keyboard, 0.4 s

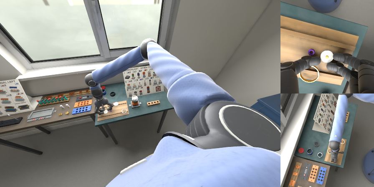R -327 750 487, -2 100 -1, -91 -2 -42, 23, tips 0 -29 158, 15 25 160, -15 9 160. Head -35 46. Camera 759, 0 72 69, 100 0 0

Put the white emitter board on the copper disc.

> x19 thumb 0 6 -1 index 0 -4 -1 middle 0 -1 0
